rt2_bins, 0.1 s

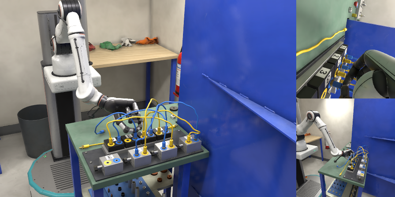R 759 167 97, 87 14 -47, -15 99 0, 0, tips 26 57 155, 27 75 158, 9 64 89, -14 62 79, -31 60 72. Base. Camera 1834 -303 787, -82 40 -41, 43 90 2

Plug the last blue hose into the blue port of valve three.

0 128 128 129 128 128 128 255 128 127 128 128 129 129 128 128 128 128 128 128 128 128 128 128 128 128
